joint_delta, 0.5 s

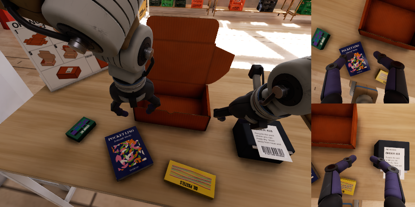R joints 137 16 -110 129 -70 1 -68, 400 -152 136, 50 -1 -87, -1 -100 0, 33, tips 0 -25 146, 0 25 146. L joints 140 4 -112 112 -65 20 -57, 388 109 136, 32 8 -95, 29 -96 1, 49, tips 0 34 147, 0 -31 147. Torso joints 413. Base. Head 9 44. Camera 111 12 446, 71 11 -70, 15 -99 0

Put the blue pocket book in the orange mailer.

R500500500500500500500501t500499500i500501500 L449416511630454422843577t500539499i500459499
